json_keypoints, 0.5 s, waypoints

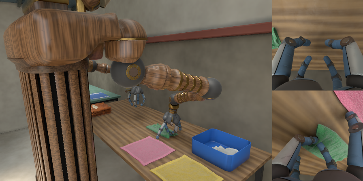R 681 66 23, 2 19 -98, 11 98 19, 1, tips 0 -12 175, 116 0 177, 0 8 173, -116 0 177. L 729 505 149, 0 0 -100, -61 79 0, 70, tips 0 45 179, 45 0 179, 0 -45 179, -45 0 179. Base. Camera -314 -770 649, 62 76 -22, 77 -64 -4
{"right": {"points": [678.8, 43.8, 141.2, 680.1, 56.0, 21.4, 682.5, 76.6, 25.3], "thumb": [0.0, -12.2, 175.4], "index": [116.1, -0.2, 177.1], "middle": [0.2, 8.5, 173.1], "ring": [-116.0, 0.0, 177.0]}, "left": {"points": [729.5, 505.3, 269.0, 701.8, 540.4, 148.9, 756.8, 469.2, 149.1], "thumb": [0.0, 44.9, 178.6], "index": [44.5, -0.1, 178.8], "middle": [0.2, -44.6, 178.8], "ring": [-44.6, -0.1, 178.7]}, "base": [0.0, 0.0, 0.000]}

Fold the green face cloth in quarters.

{"right": {"points": [680.4, 57.2, 175.6, 681.7, 70.0, 55.9, 683.9, 89.5, 59.6], "thumb": [0.0, 0.8, 167.2], "index": [115.7, -0.2, 177.3], "middle": [0.3, -8.7, 161.5], "ring": [-116.0, 0.0, 177.2]}, "left": {"points": [729.5, 505.5, 268.9, 701.8, 540.6, 148.8, 756.8, 469.4, 149.0], "thumb": [0.0, 45.0, 178.6], "index": [44.7, -0.1, 178.8], "middle": [0.2, -44.8, 178.8], "ring": [-44.7, -0.1, 178.7]}}
